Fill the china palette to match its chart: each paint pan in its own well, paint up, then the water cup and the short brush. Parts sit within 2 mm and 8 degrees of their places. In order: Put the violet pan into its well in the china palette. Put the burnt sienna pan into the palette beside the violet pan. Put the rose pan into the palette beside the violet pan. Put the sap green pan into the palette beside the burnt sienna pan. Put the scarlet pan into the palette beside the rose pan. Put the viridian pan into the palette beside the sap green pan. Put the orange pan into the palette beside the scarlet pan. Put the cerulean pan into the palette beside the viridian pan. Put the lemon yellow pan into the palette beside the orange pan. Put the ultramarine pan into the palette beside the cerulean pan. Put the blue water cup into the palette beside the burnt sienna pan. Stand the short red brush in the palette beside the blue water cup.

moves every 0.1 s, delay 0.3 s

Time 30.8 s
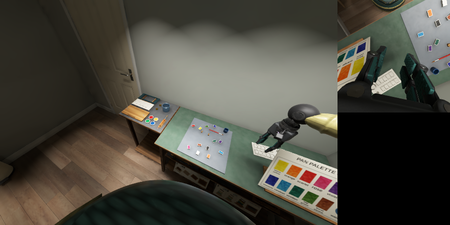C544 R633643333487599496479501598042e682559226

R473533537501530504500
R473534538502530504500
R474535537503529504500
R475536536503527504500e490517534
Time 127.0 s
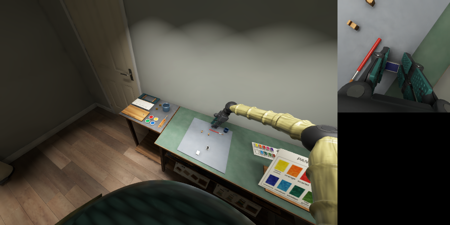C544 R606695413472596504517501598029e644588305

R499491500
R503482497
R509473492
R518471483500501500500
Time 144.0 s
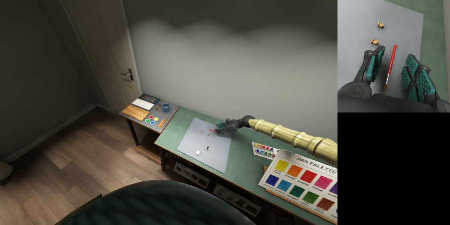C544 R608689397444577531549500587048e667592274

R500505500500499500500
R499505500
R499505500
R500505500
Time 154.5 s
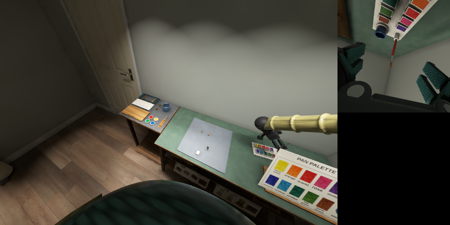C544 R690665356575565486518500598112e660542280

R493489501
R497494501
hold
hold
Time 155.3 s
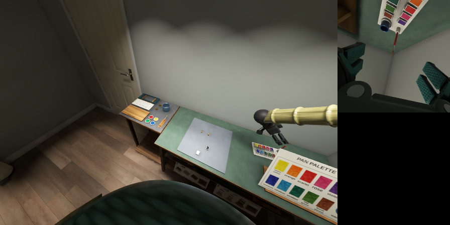C544 R685656357575565486518500598112e658536279

hold
hold
hold
hold
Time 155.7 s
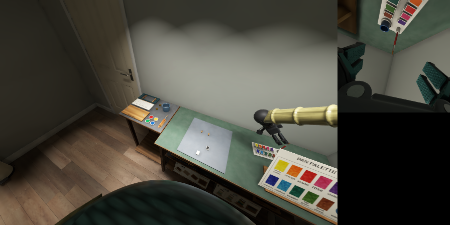C544 R685656357575565486518500598112e658536279

hold
hold
hold
hold
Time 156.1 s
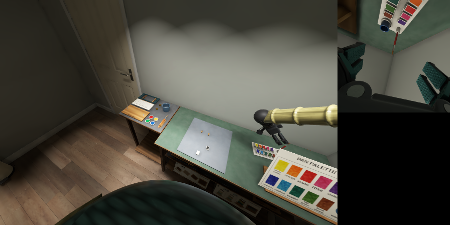C544 R685656357575565486518500598112e658536279

done
